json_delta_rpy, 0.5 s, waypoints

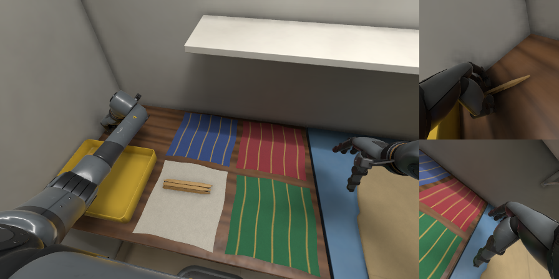R 462 -294 187, 0 0 -100, 100 -1 0, 96, tips 17 -13 122, 29 106 123, 6 107 125, -18 107 121. L 601 516 4, 2 -2 -100, -6 -100 2, 9, tips 17 -28 107, 26 -64 109, 6 -44 75, -13 -40 67. Base. Head 11 50. Camera 125 15 628, 62 13 -77, 20 -98 0

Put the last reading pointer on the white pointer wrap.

{"right": {"thumb": {"thumb_x": 0.0, "thumb_y": 0.1, "thumb_z": 0.0}}, "left": {"position": {"x": 0.0, "y": 0.1, "z": -6.2}, "thumb": {"thumb_x": -0.5, "thumb_y": 0.1, "thumb_z": 0.4}, "index": {"index_x": -0.3, "index_y": -0.2, "index_z": 0.1}, "middle": {"middle_x": 0.0, "middle_y": 0.0, "middle_z": 0.5}, "ring": {"ring_x": 0.0, "ring_y": 0.1, "ring_z": -0.2}}}
